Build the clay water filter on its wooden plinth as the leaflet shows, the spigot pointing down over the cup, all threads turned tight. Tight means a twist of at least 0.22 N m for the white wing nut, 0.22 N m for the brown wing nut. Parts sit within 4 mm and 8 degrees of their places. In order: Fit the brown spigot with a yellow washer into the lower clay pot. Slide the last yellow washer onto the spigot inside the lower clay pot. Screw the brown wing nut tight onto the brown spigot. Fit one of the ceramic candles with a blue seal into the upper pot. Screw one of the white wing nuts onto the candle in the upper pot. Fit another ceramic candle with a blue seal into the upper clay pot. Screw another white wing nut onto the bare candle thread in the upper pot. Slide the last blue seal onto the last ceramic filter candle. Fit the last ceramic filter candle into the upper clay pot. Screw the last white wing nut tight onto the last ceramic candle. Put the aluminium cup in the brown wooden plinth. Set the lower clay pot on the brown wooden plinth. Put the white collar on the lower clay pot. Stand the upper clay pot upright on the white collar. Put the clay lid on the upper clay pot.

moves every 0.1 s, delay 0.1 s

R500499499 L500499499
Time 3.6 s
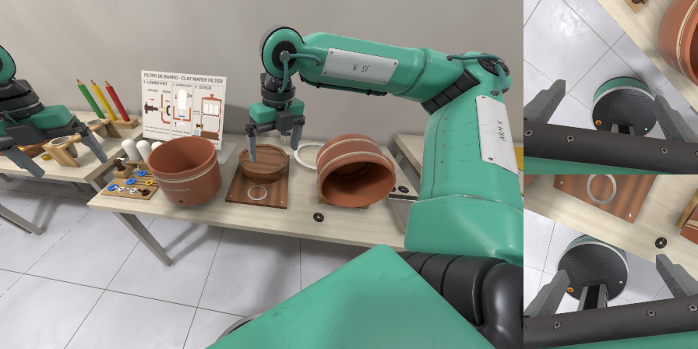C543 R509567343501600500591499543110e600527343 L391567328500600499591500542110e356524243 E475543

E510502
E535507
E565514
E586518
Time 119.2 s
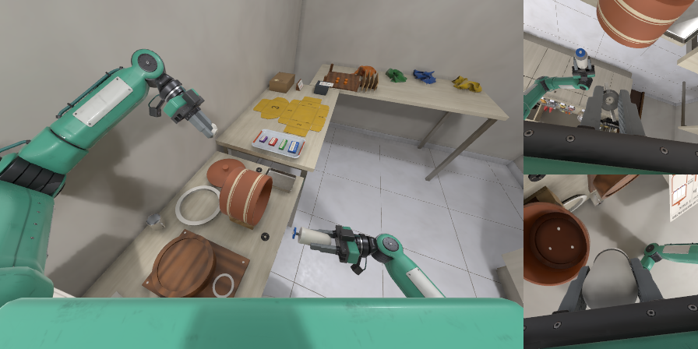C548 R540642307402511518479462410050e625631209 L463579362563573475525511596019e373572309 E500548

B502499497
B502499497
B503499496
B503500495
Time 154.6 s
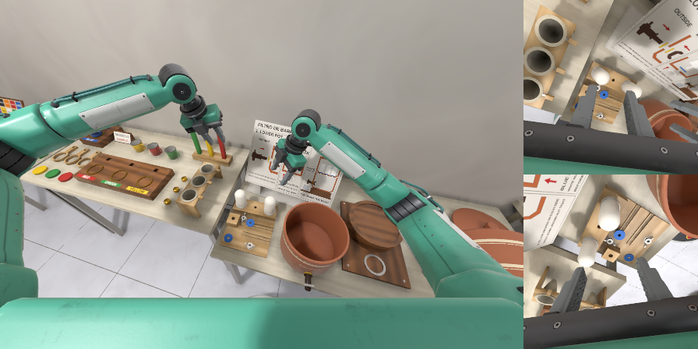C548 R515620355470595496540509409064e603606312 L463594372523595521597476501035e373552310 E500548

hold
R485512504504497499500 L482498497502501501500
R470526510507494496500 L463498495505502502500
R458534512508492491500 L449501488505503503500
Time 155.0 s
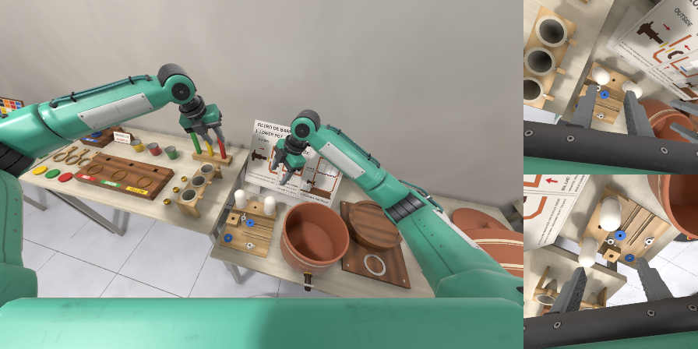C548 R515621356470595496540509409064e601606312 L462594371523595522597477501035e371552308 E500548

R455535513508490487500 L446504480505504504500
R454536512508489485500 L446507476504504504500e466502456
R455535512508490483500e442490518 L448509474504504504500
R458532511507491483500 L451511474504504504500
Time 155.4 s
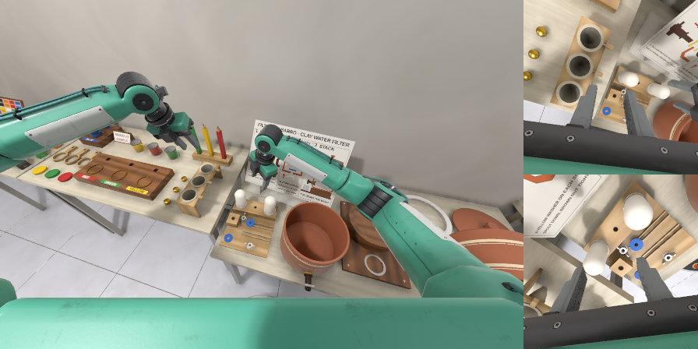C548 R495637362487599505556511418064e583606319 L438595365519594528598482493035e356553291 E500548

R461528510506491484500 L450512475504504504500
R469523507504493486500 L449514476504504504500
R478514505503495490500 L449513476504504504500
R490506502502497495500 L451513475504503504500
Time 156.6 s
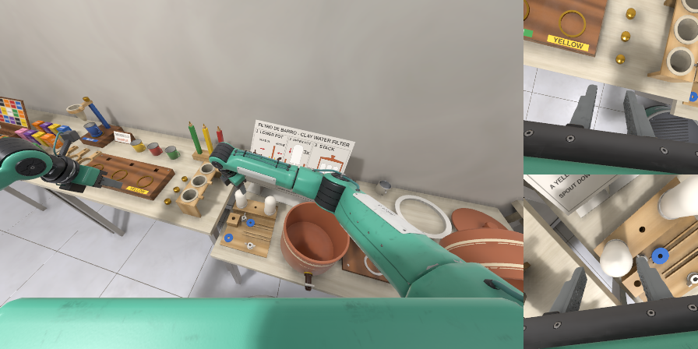C548 R476653367514598514569500428064e554602324 L381611338509591541598500479035e339556231 E500548

hold
R504515498
R506532496500499500500
R506540497e500514492
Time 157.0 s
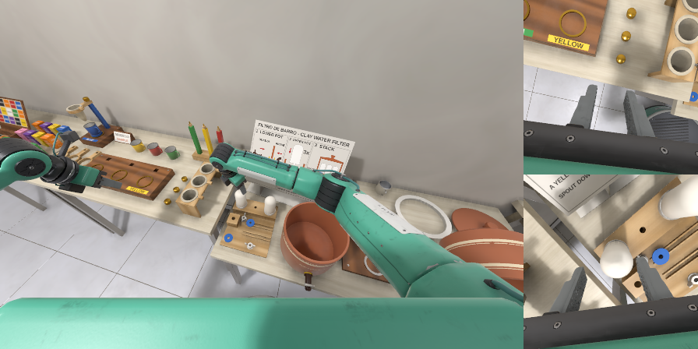C548 R476653367514598514569501428064e554603323 L381611338509591541598500479035e339556231 E500548

R503538499e496512493
R501531499e494511493
R500524498e494509494
R500511499
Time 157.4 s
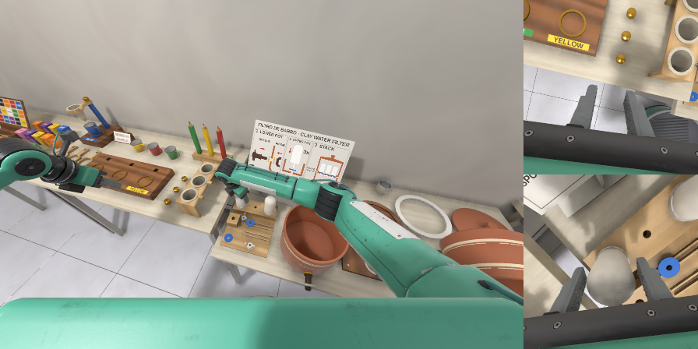C548 R478670367514598514570500428064e554609320 L381611338509591541598500479035e339556231 E500548

R501503499500500501460
R501499499500500501460
R501499499500500500460
R501499499500500500490
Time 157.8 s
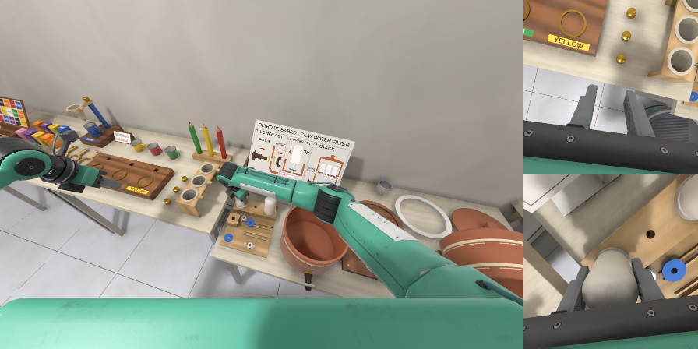C548 R478675367513598514570500429049e554610319 L381611338509591541598500479035e339556231 E500548

R501496499500500500490
R501482499500500500490
R501468498500498500500
R504470493500490500500
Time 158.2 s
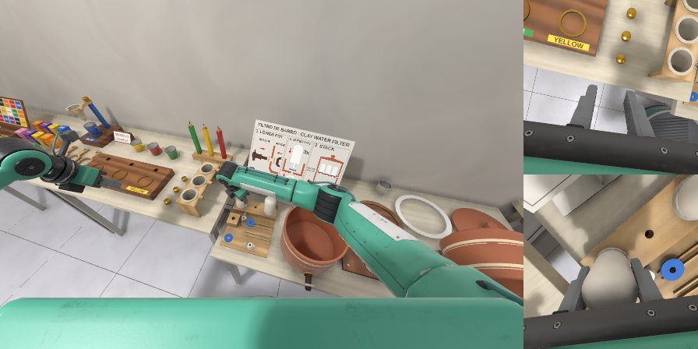C548 R478672367514598514570500429050e554609319 L381611338509591541598500479035e339556231 E500548

R507481486500482500500
R508489478500476500500e522496503
R508494473499475500500e523497502
R508497473499476500500e521498501
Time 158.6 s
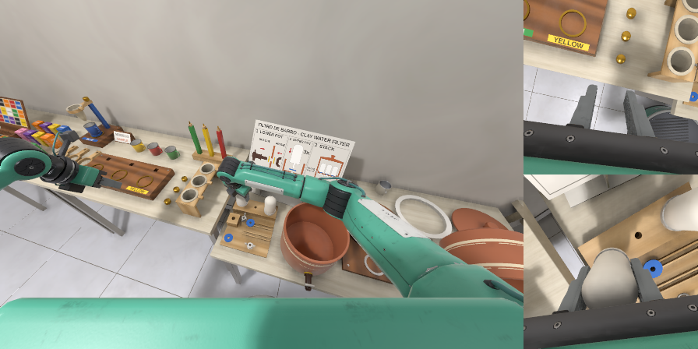C548 R479663361510598517585500447050e562607321 L381611338509591541598500479035e339556231 E500548

R508498477500479500500
R506500483500482500500
R505503488500485500500
R504504491500488500500
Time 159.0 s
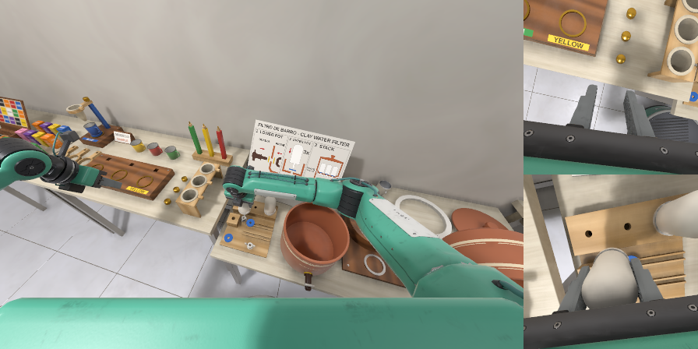C548 R482663352504598519597500477050e571606321 L381611338509591541598500479035e339556231 E500548

R503503493500491500500
R502501496500495500500
R502500498
hold
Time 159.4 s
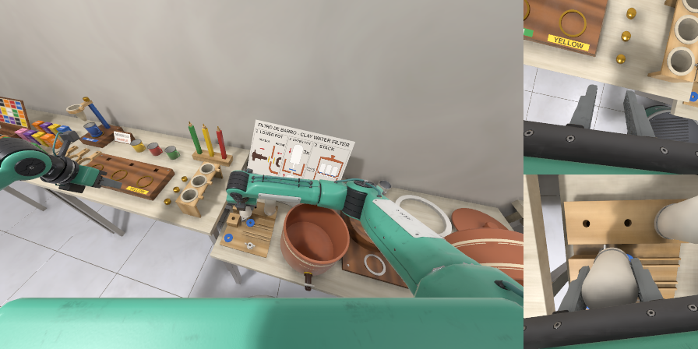C548 R483665349502598519600500490050e574607321 L381611338509591541598500479035e339556231 E500548

hold
R509505490
R516511483
R513514485
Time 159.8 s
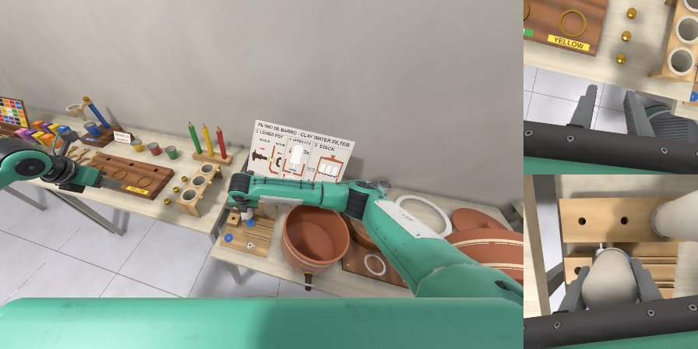C548 R486667347502598519600500490050e575607320 L381611338509591541598500479035e339556231 E500548

R506513494
R501511498e498502499
R501508499
R501504499
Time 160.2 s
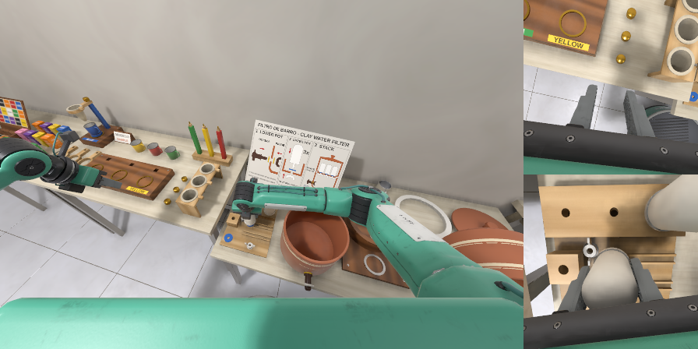C548 R488673344502598519600500490050e578610318 L381611338509591541598500479035e339556231 E500548

R501503499
R501502499
hold
hold
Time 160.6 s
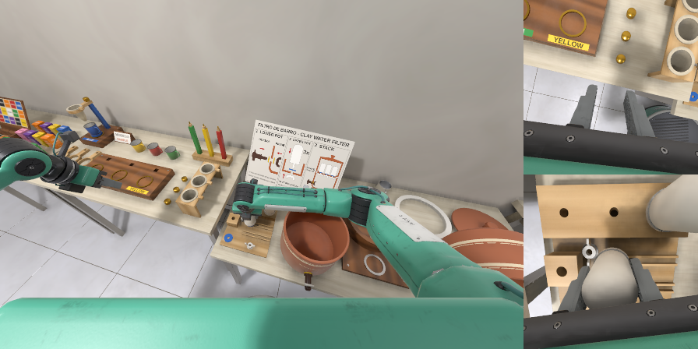C548 R488674344502598519600500490050e578611318 L381611338509591541598500479035e338556231 E500548

hold
R501500499 L518506499499500500523
R501502499 L537513500497501501500
R501502499500500500500 L550518502495502500500
R501498499 L555518503494502499500
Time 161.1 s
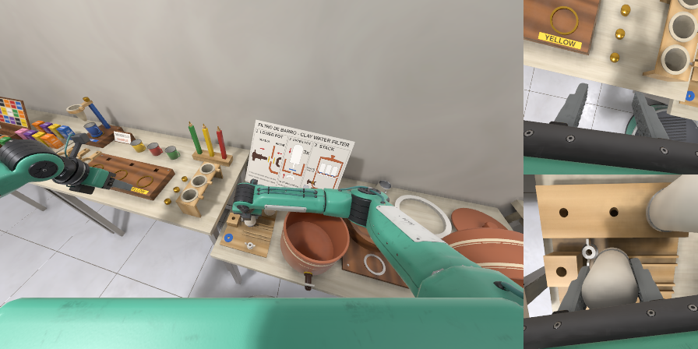C548 R488675345502598520600500490050e578611318 L389614339509592539598500478058e339557236 E500548

R501481499 L558518503493502499500
R501463499499502502500 L558517503494502499500e510507556
R503454498493506509500 L558518503495502499500e514505557
R508457498488510517500 L557517503496502499500e519510556
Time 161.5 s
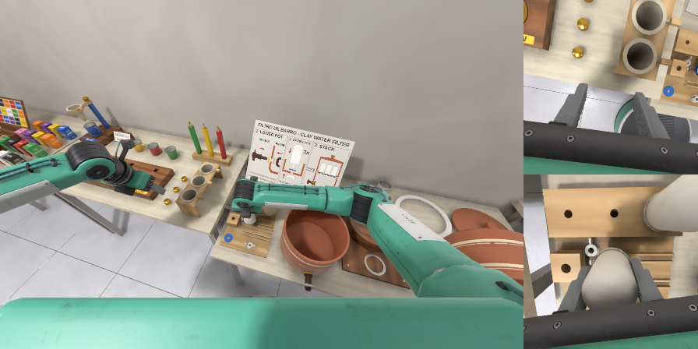C548 R488667344501598519599501489050e579609319 L412623340511595530597496476058e341560258 E500548

R512463500486511521500 L558518502496502500500e523515556
R515469500486510523500 L558520499497501501500e528515556
R517474499487509524500 L555522497498500502500e531516553
R518474499488509524500 L554522494499500502500e533517549
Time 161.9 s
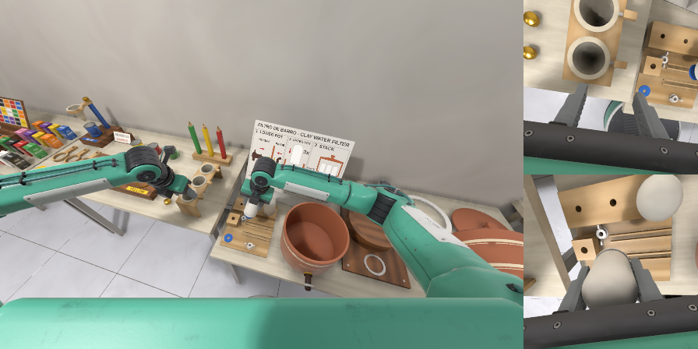C548 R492652344475597501593525472050e594609314 L436631341511596524596495474058e351565282 E500548

R520475498490509525500 L552525489501501502500e535519544
R521475497492510526500 L550527486
R524476494495511525500 L548529482503501501500
R526476492497512525500 L546530479504501500500
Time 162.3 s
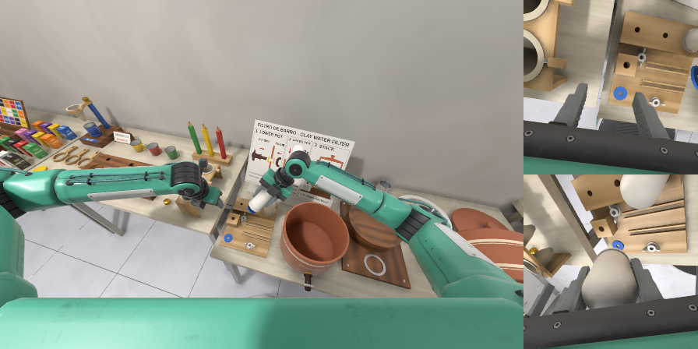C548 R500641344441580494573551455050e611614301 L458642337509597524596498473058e365573300 E500548

R528477490500513525500e542507448 L542533475506501499500
R530478489502515524500e541504444 L539534474506501499500
R533482488504516523500e538502438 L536536473507501499500
R535486488504517522500e533500435 L532536474507500498500
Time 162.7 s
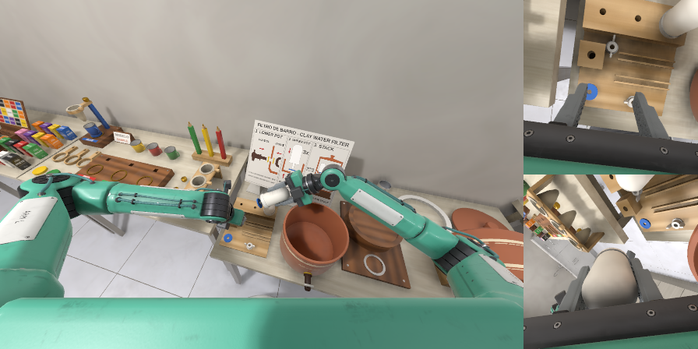C548 R510632341418557505545569444050e630617278 L474655329509595530596499472058e380588310 E500548

R539492489505518522500e529497432 L525535478506500498500
R541497489505518520500e523495434 L516531485505501499500
R540500488504517516500e514497436 L508525491504501499500
R536500486504515513500e502505437 L503518496
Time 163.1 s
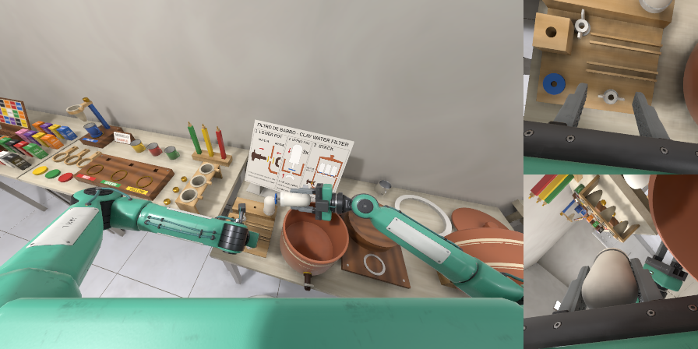C548 R528627336409524534501582443050e642615250 L487671320511591539596500472058e391603310 E500548

R534499483504513510500e492512434 L499512499
R532494475504513508500e488509431 L498507499
R530488467504512506500e485503427
R523484465504510504500e484497434
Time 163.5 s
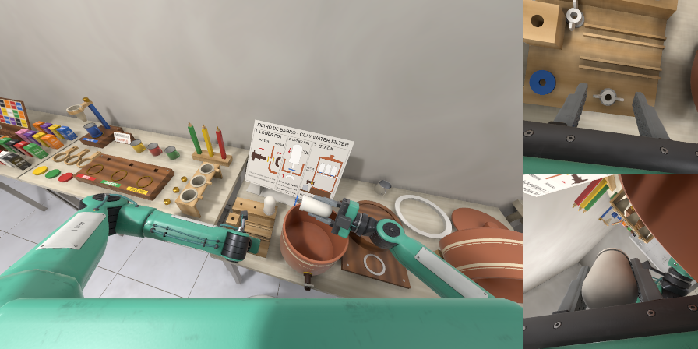C548 R544627328416508553477583450050e642617222 L488677319512590541596500472058e392607309 E500548

R516483468504507501500e486492446
R508488479503504500500e491494468
hold
hold
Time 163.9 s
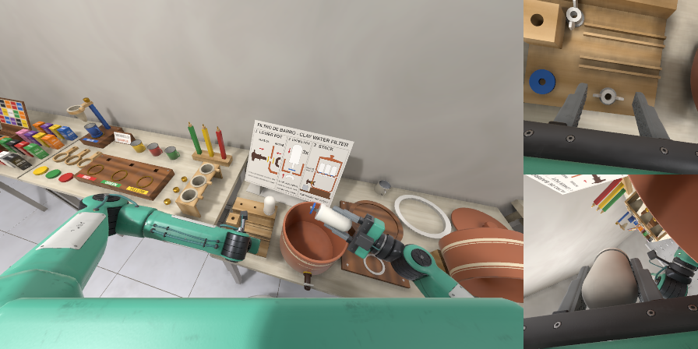C548 R553621317422504563469585457050e637613200 L488677319512590541596500472058e392607309 E500548

R499499499
hold
hold
hold
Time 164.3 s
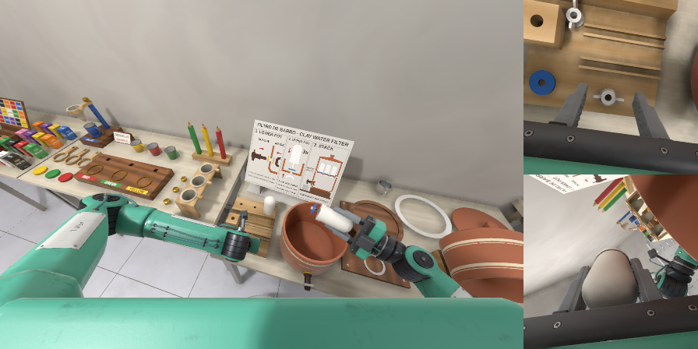C548 R553621316422503563469585457050e636614198 L488677319512590541596500472058e392606309 E500548

R498499499
R497499500 L498500499
R497498500
R498498499
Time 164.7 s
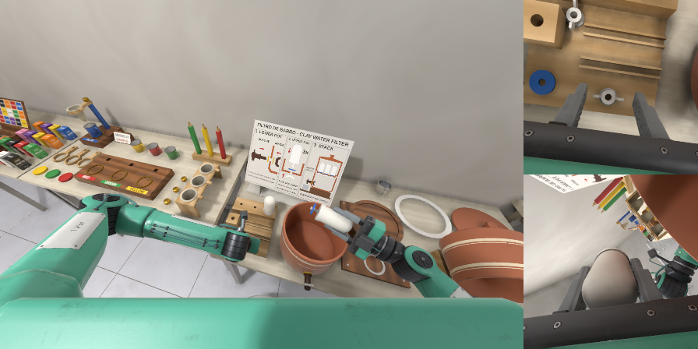C548 R552621316422503563469585457050e636614199 L488677319512590541596500472058e392606309 E500548

hold
hold
L500508499500498500500
L500517498500497500500
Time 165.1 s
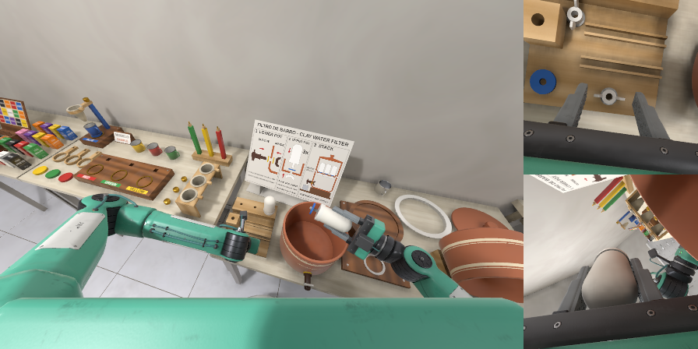C548 R552621316422503563469585457050e637614199 L488678319512590541596500472058e392606309 E500548

L499519498e506509496
L499515498500499500500e504505498
L499508499
L500502499500500500460
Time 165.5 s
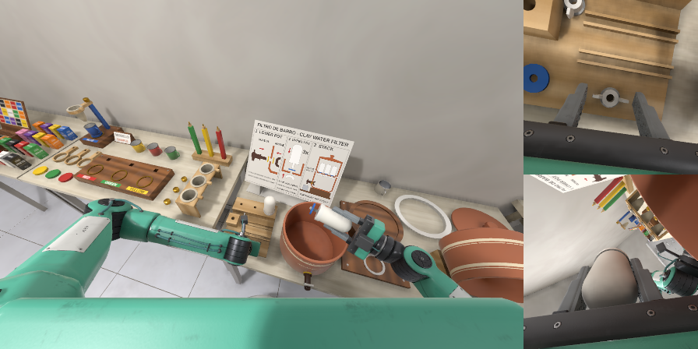C548 R552621316422503563469585457050e637614199 L488685319510591541597500475058e393610307 E500548

L500500499500500500460
L499499499500500500460
L499499499500500500490
L499497499500500500490
L500482499500500500490
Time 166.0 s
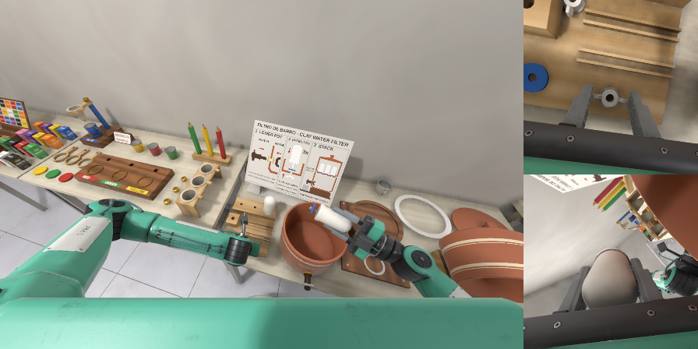C548 R552621316422503563469585457050e637614199 L488685318510591541597500475045e394610307 E500548

L498465501499499499500e494484507
L493455508493495497500e486474509
L487452515488491496500e479468507
L482452520485489495500e475466503
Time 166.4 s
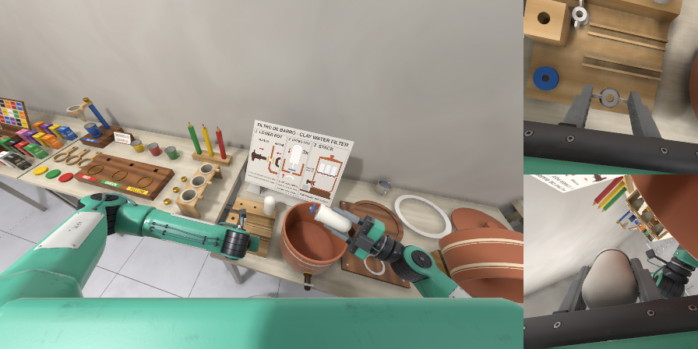C548 R552621316422503563469585457050e636614199 L487676319511591539597499476045e390604310 E500548

L479453523483488495500e474465500
L478455524483487494500e476467497
L480454523483488494500
L481452522483488494500
